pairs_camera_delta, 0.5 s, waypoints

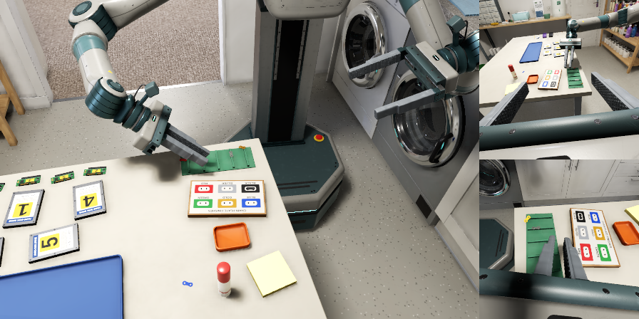R -91 -7 951, 77 49 40, -9 72 -69, 17. L 278 -148 845, -94 34 8, -21 -73 65, 128. Camera 736, 1 -69 -72

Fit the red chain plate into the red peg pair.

R: position x=-59 y=-9 z=+40 rotation rx=-0.5 ry=+6.0 rz=-5.6 | L: position x=+0 y=+0 z=+0
